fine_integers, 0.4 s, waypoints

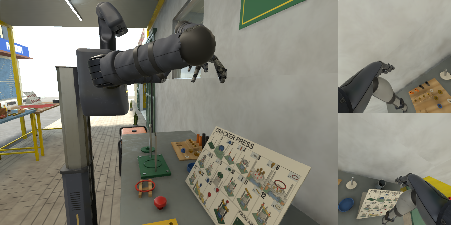R 466 -176 476, 0 0 -100, 94 -35 0, 96, tips 15 -12 123, 21 106 124, 4 106 125, -13 107 122, -28 104 102. L 567 217 543, 0 0 -100, -100 0 0, 96, tips 15 12 123, 21 -106 124, 4 -106 125, -13 -107 122, -28 -104 102. Base. Camera 162 -871 466, 20 97 -17, 98 -20 1
46621,-17568,47580,-25823,-17871,12,9600,1496,-1197,12309,2111,10564,12424,395,10618,12530,-1254,10668,12163,-2815,10435,10223,56749,21708,54296,22214,-22210,-11,9600,1503,1198,12309,2111,-10565,12424,402,-10618,12530,-1256,-10691,12154,-2815,-10436,10223,0,0,0

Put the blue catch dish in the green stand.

46731,-14868,42808,-28229,-13770,33,9600,1493,-1193,12310,2112,10562,12425,393,10616,12531,-1256,10666,12164,-2816,10434,10224,56724,21703,54338,22214,-22212,-3,9600,1503,1197,12309,2112,-10565,12424,402,-10618,12530,-1256,-10691,12154,-2816,-10436,10223,-1,0,-1
